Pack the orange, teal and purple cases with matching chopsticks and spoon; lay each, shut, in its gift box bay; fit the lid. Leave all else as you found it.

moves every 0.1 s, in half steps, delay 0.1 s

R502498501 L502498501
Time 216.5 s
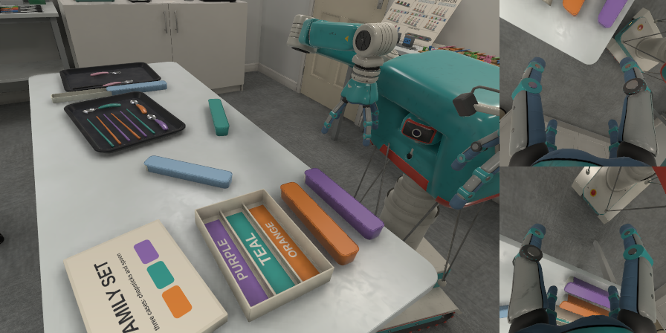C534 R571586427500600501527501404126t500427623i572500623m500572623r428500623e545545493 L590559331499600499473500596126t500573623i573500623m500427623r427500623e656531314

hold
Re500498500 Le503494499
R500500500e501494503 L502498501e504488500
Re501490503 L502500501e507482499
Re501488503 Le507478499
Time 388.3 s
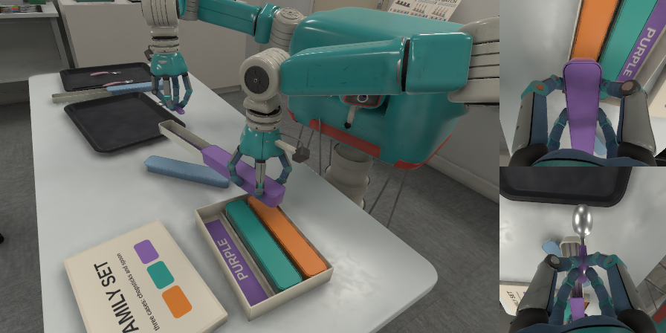C534 R460578427507600494600493499013t500488621i513500622m500515622r486500622e454529506 L510589370500600500500500400056t500534622i535500622m500465623r465500622e575520341

R547490419494498495500 Li463502482m501537482r538502481
R529510450 Li463502481m501537482r538502480
R513526480 Li463502481m501537482r538502480
R504520497 Li463502482m501537482r538502481
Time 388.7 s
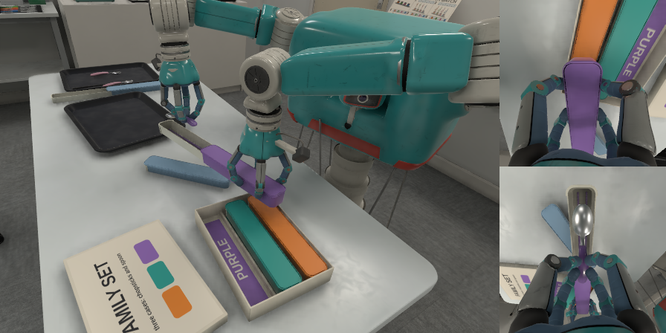C534 R469579412510599491600490501013t500488621i513500622m500515622r486500622e453531489 L510589370500600500500500400056t500534622i535500622m500465623r465500622e575520341

R502506501i491501495m500489495r511501495 Li463502482m501537482r538502481
R502500501 Li463502482m501537482r538502481
Li463502482m501537482r538502481
Li463502482m501537482r538502481
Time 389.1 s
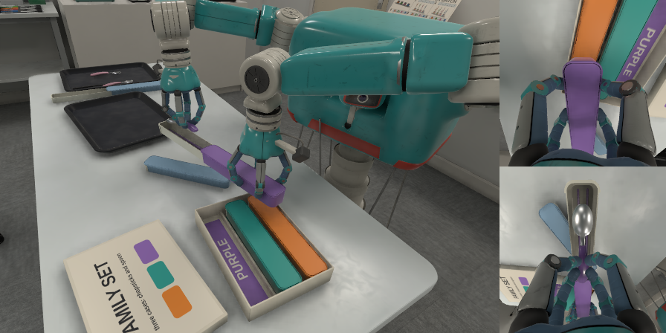C534 R469581412510599491600490501013t500488621i513500622m500515622r486500622e453533489 L510589370500600500500500400056t500534622i535500622m500465623r465500622e575520341

Li463502481m501537482r538502480
R502498501498500499500 Li463502481m501537482r538502480
R503508499496500498500t500503499i491501495r511501494 Li463502482m501537482r538502481
R505520498496502495500 Li463502482m501537482r538502481
R505522498496502495500 Li463502482m501537482r538502481
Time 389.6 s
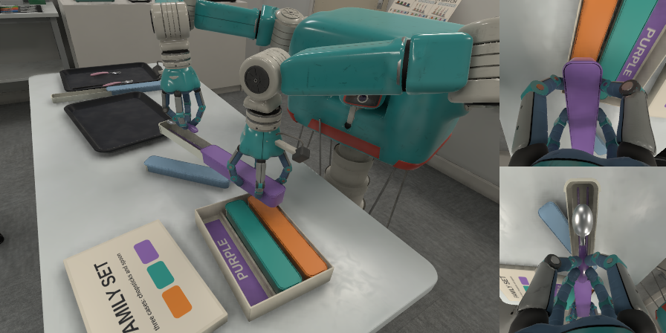C534 R469582412511599489599490501013t500488621i513500622m500515622r486500622e452534489 L510589370500600500500500400056t500534622i535500622m500465623r465500622e575520341

R503518499i491501495r511501494 Li463502481m501537482r538502480
R502508501i491501495r511501494 Li463502481m501537482r538502480
Ri491501495r511501494 Li463502482m501537482r538502481
R502498501i491501495r511501494 Li463502482m501537482r538502481
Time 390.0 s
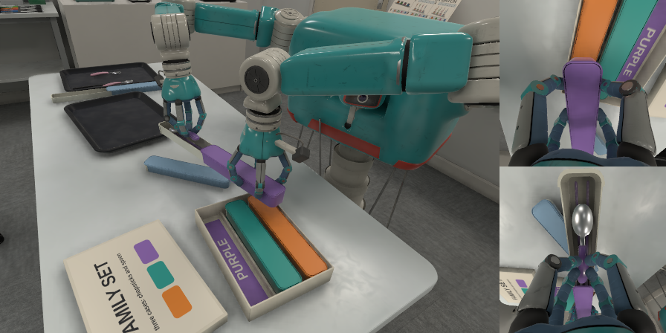C534 R470586411513598487599487500013t500488622i513500622m500514622r486500622e452536490 L510589370500600500500500400056t500534622i535500622m500465623r465500622e575520341

Ri491501495r511501494 Li463502481m501537482r538502480
Rt500502499i493501496m500492496r508501496 Li463502481m501537482r538502480
Rt500501500i498500499m500497499r503500499 Li463502481m501537482r538502480
Rt500499500i501500500m500501500r499500500 Li463502482m501537482r538502481
Rt500498500i502500500m500502500r498500500 Li463502482m501537482r538502481
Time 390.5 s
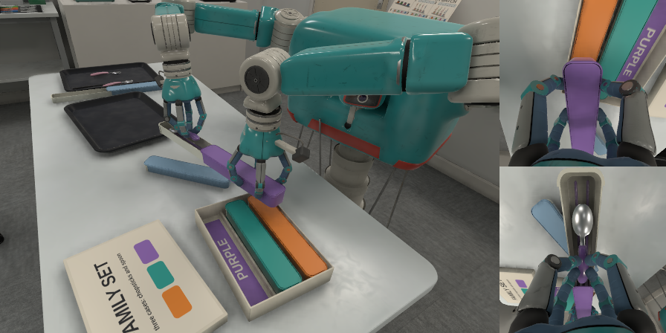C534 R470586411513598487599487500014t500488622i513500622m500515622r485500622e452536490 L510589370500600500500500400056t500534622i535500622m500465623r465500622e575520341

Rt500496500i503500500m500504500r496500500 Li463502481m501537482r538502480
Rt500495500i505500500m500504500r496500500 Li463502481m501537482r538502480
Ri504500500m500504500r496500500 Li463502481m501537482r538502480
Rt500496500i503500500 Li463502482m501537482r538502481
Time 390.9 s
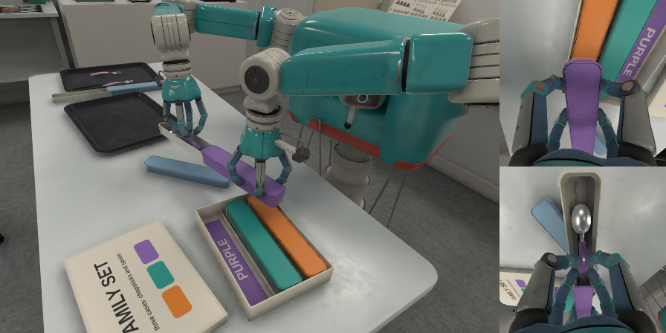C534 R470586411513598487599487500022t500483622i517500622m500519622r482500622e452536490 L510589370500600500500500400056t500534622i535500622m500465623r465500622e575520341

R501494503t500497501i503500501 Li463502482m501537482r538502481
R495480509t500497501m500501501r498500501 Li463502482m501537482r538502481
R486466518i502500501m500501501 Li463502481m501537482r538502480
R469472533498500499500 Li463502481m501537482r538502480
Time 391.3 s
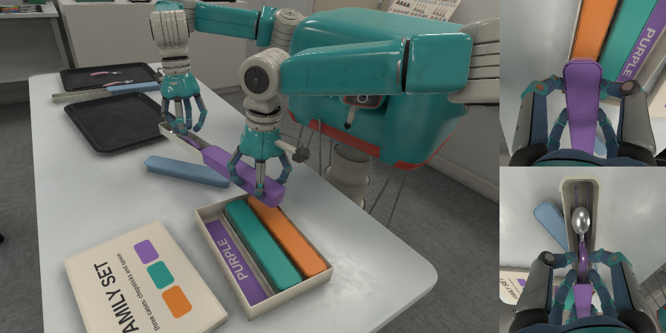C534 R469584413512598487599487500028t500480623i520500623m500521623r479500623e452535491 L510589370500600500500500400056t500534622i535500622m500465623r465500622e575520341

R452486549e504486552 Li463502482m501537482r538502481
R444494559t500499500i501500500 Li463502482m501537482r538502481
R443494561498498499500 Li463502481m501537482r538502480
R447494558 Li463502481m501537482r538502480
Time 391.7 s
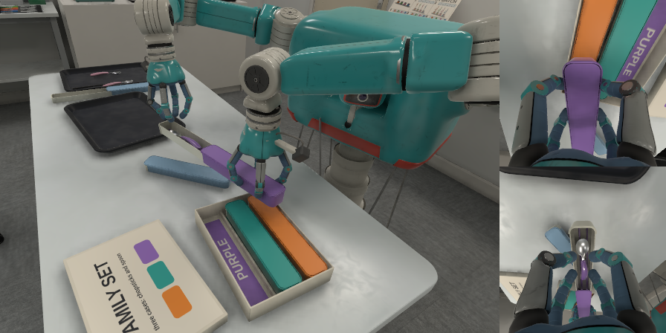C534 R458581423513598486599487501029t500479623i521500623m500521623r479500623e453532501 L510589370500600500500500400056t500534622i535500622m500465623r465500622e575520341

R449494554498500499500 Li463502481m501537482r538502480
R462494543 Li463502482m501537482r538502481
R473494529 Li463502482m501537482r538502481
R485496515 Li463502481m501537482r538502480
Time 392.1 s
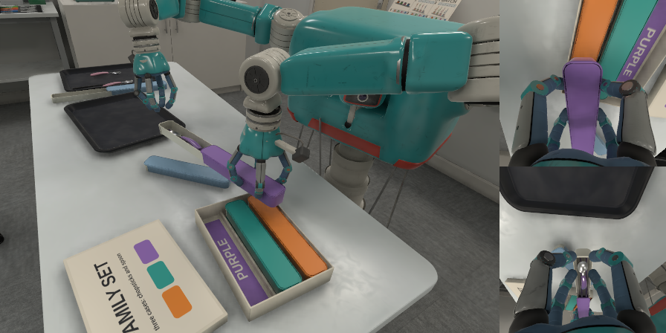C534 R448581433514598485599486501030t500478623i522500623m500521623r479500623e455532512 L510589370500600500500500400056t500534622i535500622m500465623r465500622e575520341

R495498506 Li463502481m501537482r538502480
R501498503 Li463502481m501537482r538502480
Li463502482m501537482r538502481
Li463502482m501537482r538502481
Li463502481m501537482r538502480
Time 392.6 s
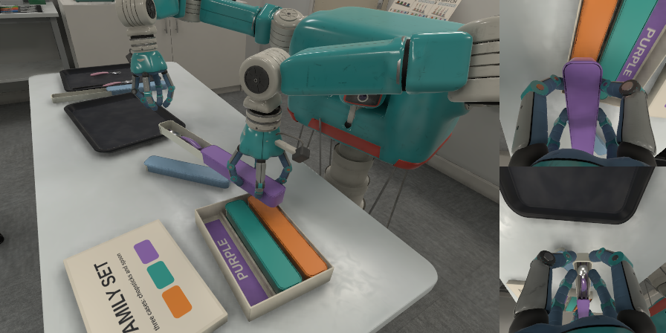C534 R446581435514598485599486501030t500478623i522500623m500521623r479500623e455532513 L510589370500600500500500400056t500534622i535500622m500465623r465500622e575520341

R502498501497500496500t500503500i496500500m500495500r505500500 Li463502481m501537482r538502480
R497508505487500486500t500504500 Li463502481m501537482r538502480
R492522511475498475500i496500501m500494500r506500500 Li463502481m501537482r538502480
R487534516461498462500t500504500i495500500m500495499r505500499 Li463502482m501537482r538502480
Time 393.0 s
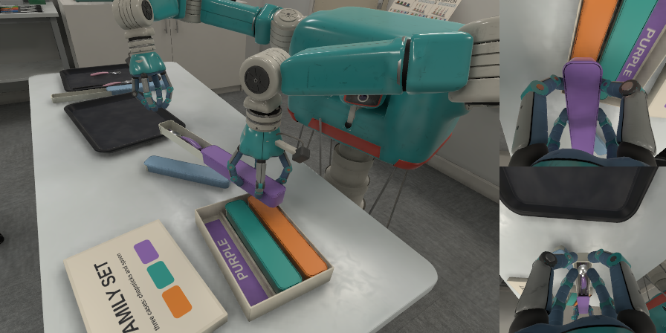C534 R446582435522595479598478503023t500481623i519500623m500518623r482500623e456532515 L510589370500600500500500400056t500534622i535500622m500465623r465500622e575520341

R487544516453500455500t500504501i495500500m500497500r504500500e511536540 Li463502482m501537482r538502480
R492548507453502457500t500500501i498500499m500498499r502500499e506544523 Li463502481m501537482r538502480
R504548497459502462500t500503498i493500497m500492497r507500497 Li463502481m501537482r538502480
R516534486473500474500t500502500i499500500m500499500r501500500 Li463502482m501537482r538502480
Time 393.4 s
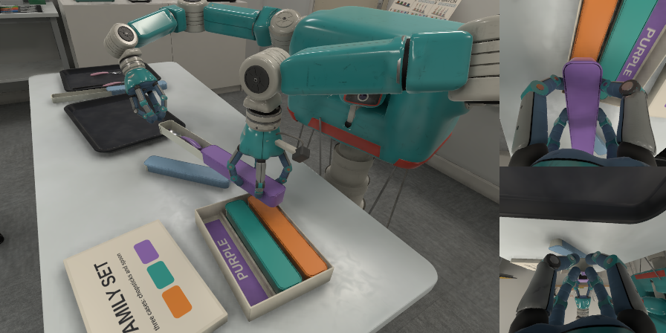C534 R445592436549572451586451514016t500484623i514500623m500514623r486500623e457540522 L510589370500600500500500400056t500534622i535500622m500465623r465500622e575520341

R526516475487500486500t500502500m500501501r499500501 Li463502482m501537482r538502480
R533504468 Li463502482m501537482r538502480
R539498464498500499500 Li463502481m501537482r538502480
R548496455 Li463502482m501537482r538502480
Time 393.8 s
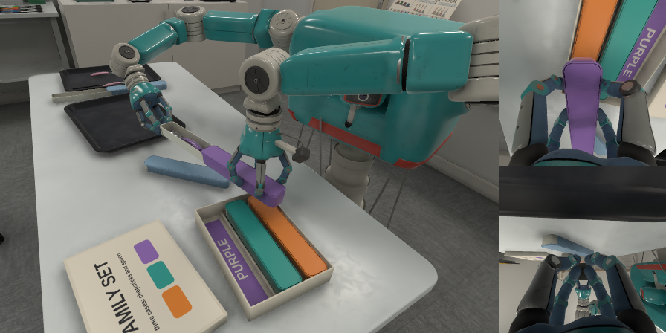C534 R451596430556562445581444519013t500486623i513500623m500513623r487500623e457547521 L510589370500600500500500400056t500534622i535500622m500465623r465500622e575520341

R555496447e492502477 Li463502482m501537482r538502480
R557496444e490500472 Li463502482m501537482r538502480
R557496444e490506468 Li463502482m501537482r538502480
R558496445e491510466 Li463502482m501537482r538502480
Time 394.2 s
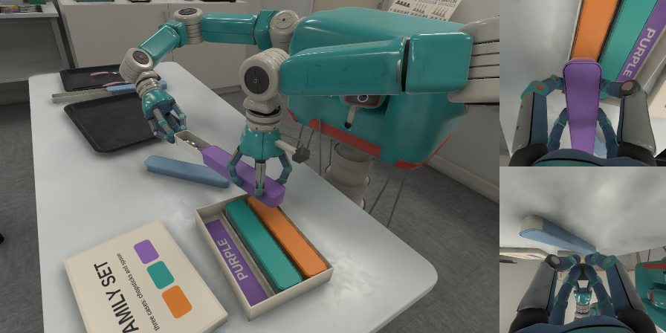C534 R462595418556562444581444519013t500486623i513500623m500513623r487500623e456548517 L510589370500600500500500400056t500534622i535500622m500465623r465500622e575520341

R556496446m500501500e491510461 Li463502482m501537482r538502480
R551496450m500502500e492506464 Li463502482m501537482r538502480
R545496458 Li463502482m501537482r538502480
R534496470m500501500 Li463502481m501537482r538502480
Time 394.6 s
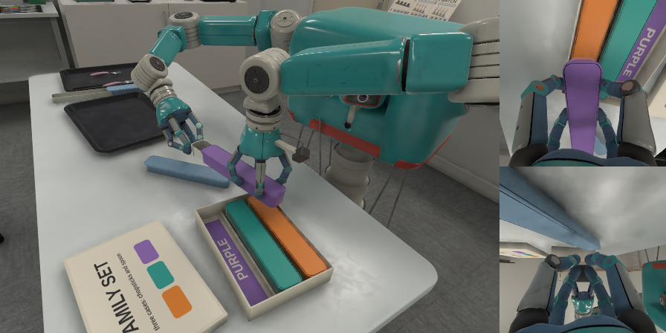C534 R474595407556562445581444519014t500486623i513500623m500513623r487500623e454550509 L510589370500600500500500400056t500535622i535500622m500465623r465500622e575520341

R523496478 Li463502481m501537482r538502480
R518496482m500500501 Li463502481m501537482r538502480
R517498484 Li463502482m501537482r538502480
R512498490 Li463502481m501537482r538502480
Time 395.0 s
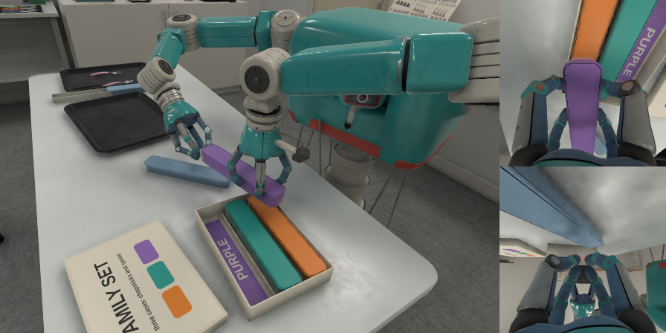C534 R479595402556562444581444519014t500486623i513500623m500514623r487500623e453551504 L510589370500600500500500400056t500534622i535500622m500465623r465500622e575520341

Li463502481m501537482r538502480
Rm500502501 Li463502481m501537482r538502480
Rm500503501r498500501 Li463502482m501537482r538502480
R501496503t500496500i504500500m500508501r493500501 L500496500i463502482m501537482r538502480
R491488513t500487500i513500500m500518501r483500501 L499496484500506500500i463503481m501537482r538502480
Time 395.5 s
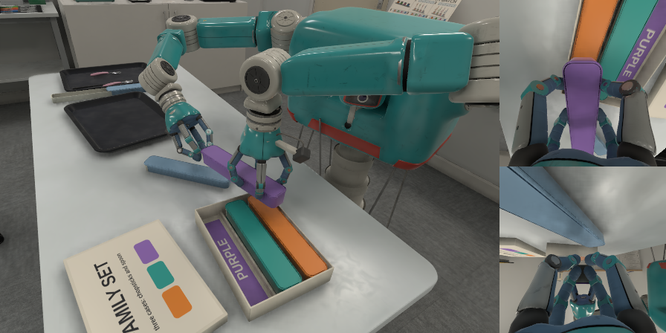C534 R480595401556562444581444519012t500486623i513500623m500512622r488500623e453551503 L510589369500600500500500400056t500535622i535500622m500465623r465500622e575520341

R481476524t500480500i521500500m500529500r472500499 L498498461500510500500i463503481m501537482r538502480
R481462524t500475500i526500500m500528499r472500499 L499498436497512501500i463503481m501537482r538502480
R487452516t500478500i524500500m500522500r477500500e501472512 L500498419497516501500i463503482m501537482r538502480
R495452506m500512500r487500500e500474504 L500498405498520499500i463503482m501537482r538502480
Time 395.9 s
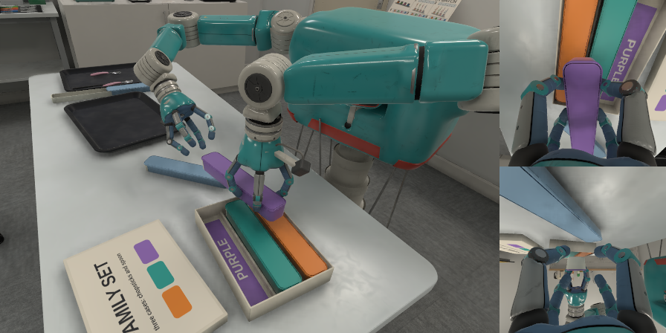C534 R476589405556562444581444519063t500463623i535500623m500539623r461500623e453549506 L510589359500600499492499400056t500534622i535500622m500465623r465500622e577521339

R499462502t500493500e500482504 L499498398498522499500i463503481m501537482r538502480
R502476501i504500500 L496500408498520499500i463503481m501537482r538503480
L498498422498516499500i463503481m501537482r538503480
R501494503 L499496445498512499500i463503482m501537482r538503480
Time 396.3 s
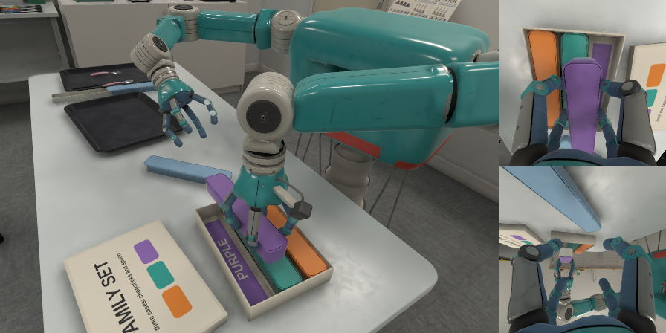C534 R476583405556562445581444519081t500453623i547500623m500547623r452500623e453545507 L510590338501600498477498403056t500534622i535500622m500465623r465500622e580525335

L501496464497508501500i463503482m501537482r538503480
L500498482i463503481m501537482r538503480
L501498494i463503481m501537482r538503480
L500496500500500500500i463503481m501537482r538503480
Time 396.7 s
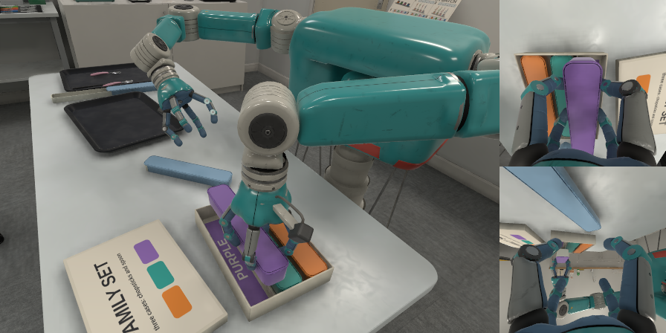C534 R476583406556562445581444519081t500453623i547500623m500547623r452500623e453544507 L510590330501600497472497404056t500534622i535500622m500465623r465500622e581527334

Li463503482m501537482r538503480
Li463503482m501537482r538503480
L502496501i463503482m501537482r538503480
L500496500498500499500i463503481m501537482r538503480
L490498497493500496500i463503481m501537482r538503480
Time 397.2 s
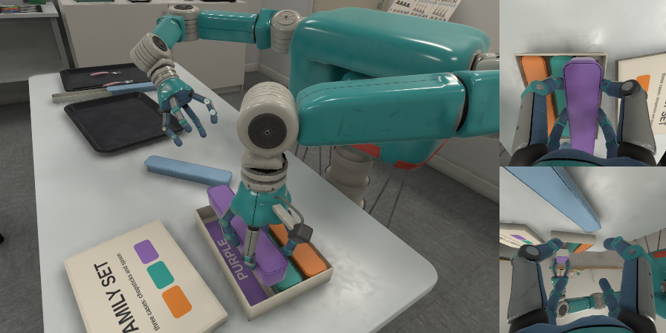C534 R476583406556562445581444519081t500453623i547500623m500547623r452500623e453544507 L509590330502600497472497404056t500534622i535500622m500465623r465500622e581527334

L480502496486500493500i463503482m501537482r538503480
L482510500488500493500i463503482m501537482r538503480
L492520503493500496500i463503482m501537482r538503480
L497524505i463503481m501537482r538503480
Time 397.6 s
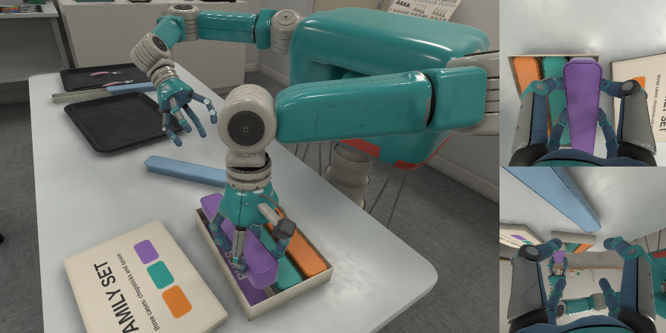C534 R475583406556562445581444519081t500453623i547500623m500547623r452500623e453544507 L506592329506599489472491404056t500534622i535500622m500465623r465500622e575528339

L495522509i463503481m501537482r538503480
L497520505i463503482m501537482r538503480
L500520500i463503482m501537482r538503480
L503512499i463503481m501537482r538503480
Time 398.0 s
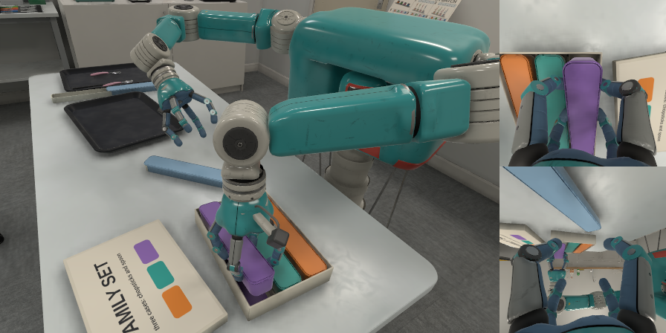C534 R476583406556562445581444519081t500453623i547500623m500547623r452500623e453544507 L505597330507599488472491404056t500535622i535500622m500465623r465500622e573531340

Li463503481m501537482r537503480
Li463503482m501537483r537503481
Li463503482m501537483r537503481
Rt500504500i496500500m500496500r504500500 Lt500480494i470502489m501529489r530502488
Ri495500500m500495500r506500500 Lt500493499i489501498m500511498r511501498
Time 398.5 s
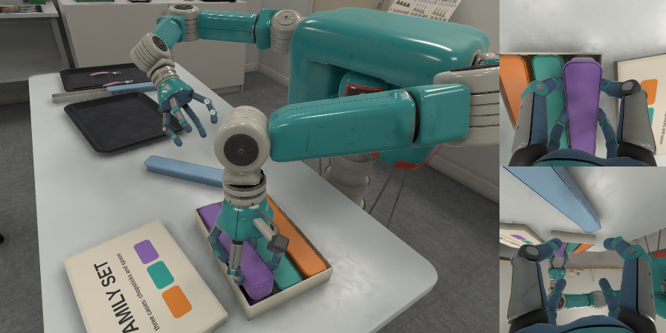C534 R476583406556562445581444519081t500453623i547500623m500547623r452500623e453544507 L505599330506599489472491404056t500535622i535500622m500465622r465500622e573532340

Rt500503500i497500500m500497500r503500500 Lt500501500i501500500m500499500r499500500
Rt500503500i496500500m500495500r505500500 Lt500502500i502500500m500498500r499500500
Rt500500499i500500499m500500499r500500501 Lt500503500i502500500m500498500r498500500
Ri501500500m500501500 Lt500503500i503500500m500497500r497500500
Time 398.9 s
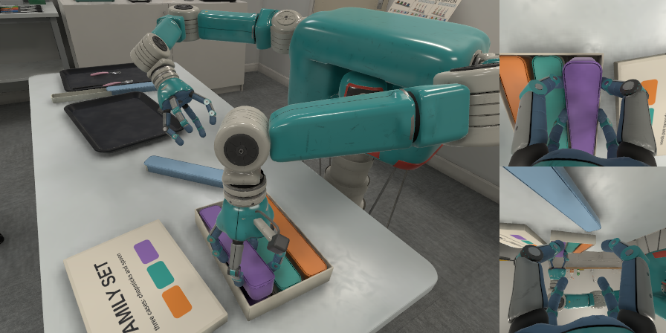C534 R476583406556562445581444519072t500457623i543500623m500542623r457500623e453544507 L505599330506599489472491404062t500537623i538500623m500462623r463500623e573532340

Rt500499500i501500500m500502500r499500500 Lt500506500i506500500m500494500r494500500
Lt500506500i506500500m500493500r493500500
Lt500503500r493500500
L500498500i501500501m500499500r493500501
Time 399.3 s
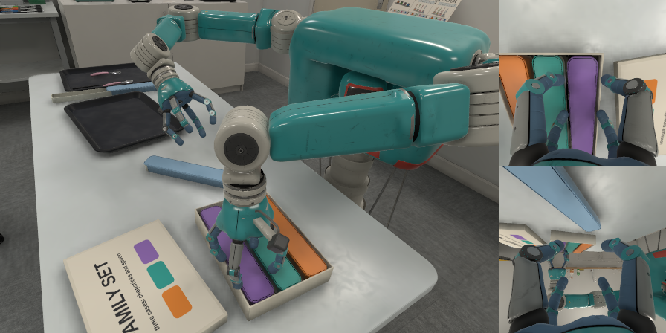C534 R476583406556562445581444519074t500456623i544500623m500544623r457500623e453544507 L505599330506599489472491404074t500543623i543500623m500456623r458500622e573532340

R499498497499498502500 L500494500
R490498484494498515500 L500474500r499500500
R480498465489496530500 L498452495498506504500r502500500
R472498442482492547500 L487454477494520520500r503500500
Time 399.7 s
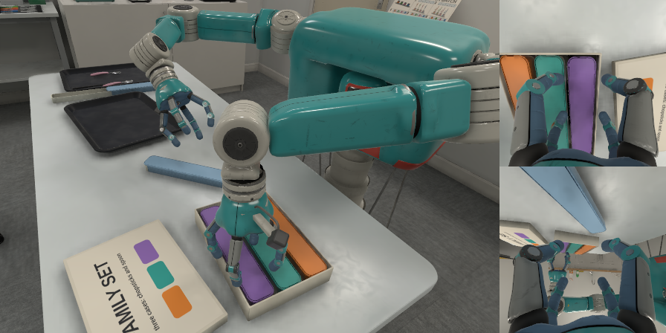C534 R474583403552564443585452522074t500456623i544500623m500544623r457500623e453544506 L505595330506599488472491405074t500544623i544500624m500456623r454500623e573531340

R460502425478490563500e494486443 L475470457491536534500i500500499
R453504410478488576500 L468482445486546540500
R446502401478488585500 L466490439479550543500
R445504399480486589500 L463494438474550545500
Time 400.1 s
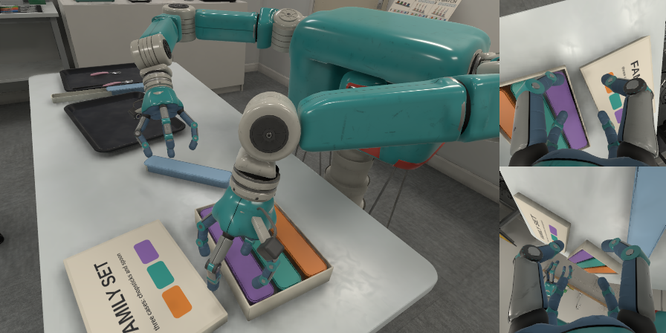C534 R464585385522573435594502534074t500456623i544500623m500544623r457500623e452542494 L498589320477596482450472418074t500543623i543500623m500456623r456500623e581527334

R444504396487486590500 L463494438470548545500
R443506398491488590500 L463496438465546545500
R446506401494488589500 L465498438462542543500
R453504412498492580500 L466496444461536540500
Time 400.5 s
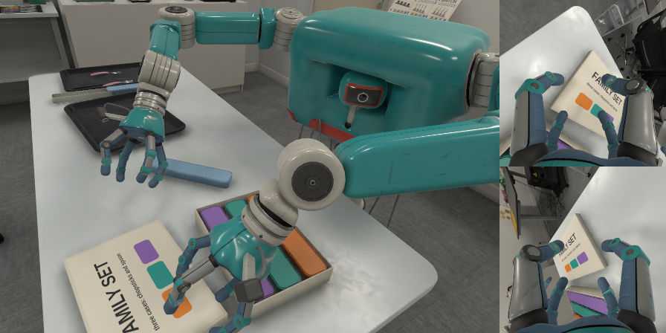C534 R450587361481567428567563541074t500456623i544500623m500544623r457500623e454542475 L489589305440576475441437450074t500543623i544500623m500456623r456500623e591532326

R460504425500494568500 L470496450464528535500
R470502446501496550500 L477496463471520525500
R481502467501500532500 L485496476479512518500e496518500
R490500485501500516500 L492496489490506511500e499508502
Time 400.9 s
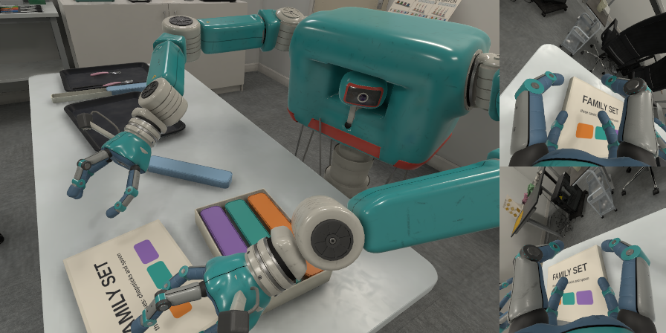C534 R442587346458552426530585543074t500456623i544500623m500544623r457500623e460545458 L483588295420554472450416480074t500543623i544500623m500456623r456500623e594540324

R496498495499500506500 L497496496495502504500
hold
hold
hold
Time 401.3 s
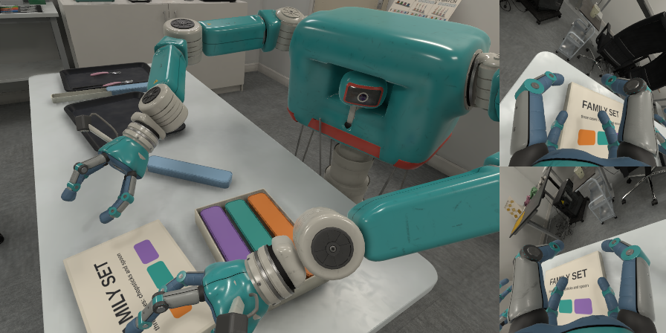C534 R441587345455550426526587543074t500456623i544500623m500544623r457500623e462546456 L482588294418550472453413484074t500543623i544500623m500456623r456500623e594541325

R504522500 L493518505
R506544497500502500500 L486538509
R506550497 L489544508500502500500
R505542498 L495536504
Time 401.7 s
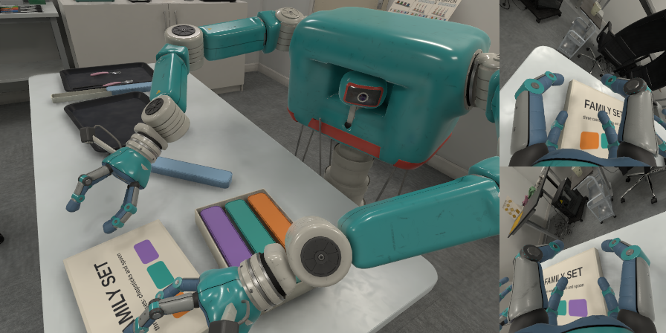C534 R441594344455550426527587543074t500456623i544500623m500544623r457500623e462550455 L480594295418550472452413484074t500543623i544500623m500456623r456500623e592545326

R505530498 L496526507
R506520497 L496518507
R505508494 L495506509
R508500493 L497500510
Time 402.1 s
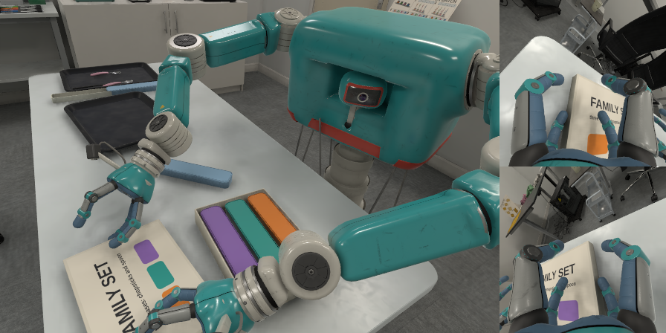C534 R442601343455550426527587542074t500456623i544500623m500544623r457500623e464555453 L479599296418550473452413485074t500543623i544500623m500456623r456500623e590550327

R507496495 L498498508
L496498507502500501500
hold
hold
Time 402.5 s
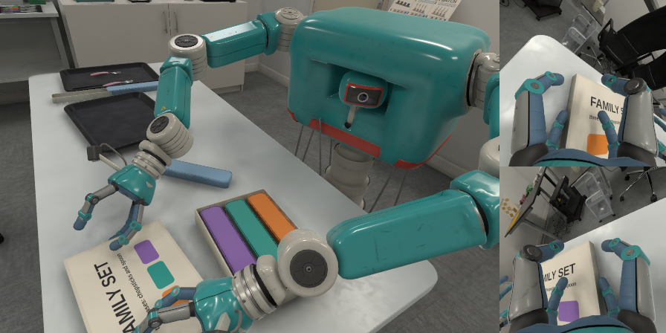C534 R443601343454550427526586543074t500456623i544500623m500544623r457500623e465555452 L479600296418550472452414484073t500543623i544500623m500457623r456500623e590551327

R506486497 L496486507
R506472497 L496472507m500499500
R505456498 L497456505
R509448500498500499500m500498500 L501448507e507464495
